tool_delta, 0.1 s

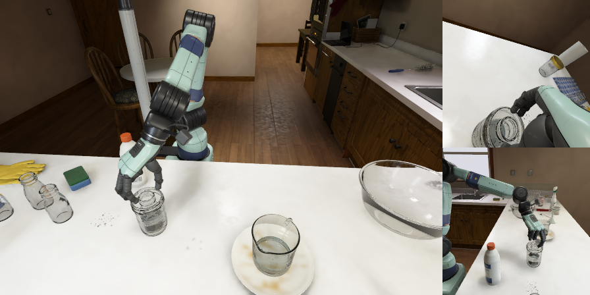R -204 415 437, 0 100 3, -79 1 -62, 50, tips 15 13 125, 24 75 125, 6 79 127, -10 43 56, -22 42 51. Camera 554, -1 55 84, 100 3 0

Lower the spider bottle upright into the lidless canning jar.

R499499459500500500498t500503500i500500500m500497499r500499504l501498502
